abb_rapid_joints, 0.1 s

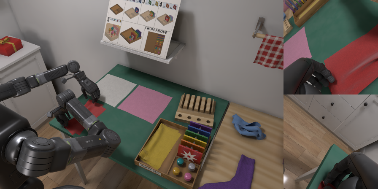R joints 53 11 -69 105 57 -84 -10, 333 80 27, 0 -21 -98, -1 98 -21, 0, tips 16 42 122, 21 56 125, 4 58 125, -12 52 122, -27 55 109. L joints 63 22 -55 68 82 -79 -56, 547 88 38, 0 9 -100, -1 100 9, 43, tips 15 -18 124, 21 -76 126, 4 -76 125, -13 -77 122, -28 -79 110. Torso joints 262. Base. Camera -120 -715 956, 63 40 -67, 52 -86 -3
T_ROB_R: MoveAbsJ [53.5,10.8,-68.9,105.0,57.1,-83.9,-9.7], vmax, fine, tool0;
T_ROB_R: g_MoveTo 0.0;
T_ROB_R: Set_thumb [15.6,42.2,122.1];
T_ROB_R: Set_index [21.0,55.5,124.7];
T_ROB_R: Set_middle [4.0,57.5,124.6];
T_ROB_R: Set_ring [-12.3,52.1,121.7];
T_ROB_R: Set_little [-27.5,54.6,109.4];
T_ROB_L: MoveAbsJ [63.5,22.2,-55.2,67.7,81.9,-79.3,-55.9], vmax, fine, tool0;
T_ROB_L: g_MoveTo 43.5;
T_ROB_L: Set_thumb [14.9,-17.9,124.3];
T_ROB_L: Set_index [21.0,-76.5,125.5];
T_ROB_L: Set_middle [4.0,-76.3,125.3];
T_ROB_L: Set_ring [-12.6,-76.8,121.7];
T_ROB_L: Set_little [-27.6,-78.6,109.7];
Set_torso [262.2];
Set_base [0.0,0.0,0.0];

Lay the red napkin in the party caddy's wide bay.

T_ROB_R: MoveAbsJ [53.4,10.8,-68.9,104.9,57.1,-83.8,-9.7], vmax, fine, tool0;
T_ROB_R: Set_thumb [17.3,56.2,116.1];
T_ROB_R: Set_index [20.3,45.6,120.7];
T_ROB_R: Set_middle [3.9,53.5,123.0];
T_ROB_R: Set_ring [-12.3,52.0,121.7];
T_ROB_R: Set_little [-27.3,55.2,109.4];
T_ROB_L: MoveAbsJ [64.1,21.8,-57.0,68.4,80.3,-79.5,-54.0], vmax, fine, tool0;
T_ROB_L: g_MoveTo 49.4;
T_ROB_L: Set_thumb [14.9,-13.1,124.3];
T_ROB_L: Set_index [21.0,-80.7,125.5];
T_ROB_L: Set_middle [4.0,-80.7,125.3];
T_ROB_L: Set_ring [-12.6,-81.6,121.7];
T_ROB_L: Set_little [-27.6,-83.0,108.7];
Set_base [0.0,-0.1,0.0];
